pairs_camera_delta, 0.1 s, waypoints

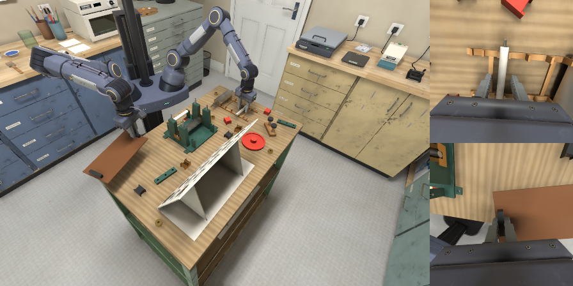R -356 -42 920, -3 67 74, -39 67 -63, 12. L 164 -202 1204, -4 67 74, -78 -49 40, 40. Base. Camera 777, 4 -67 -74

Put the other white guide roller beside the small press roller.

R: position x=-1 y=-1 z=-1 rotation rx=-0.3 ry=+0.1 rz=+0.0 grip=-12 | L: position x=+0 y=+3 z=+3 rotation rx=+0.1 ry=-0.1 rz=+0.0 grip=-32 | base forward=+0 left=+0 turn_left=+0.0
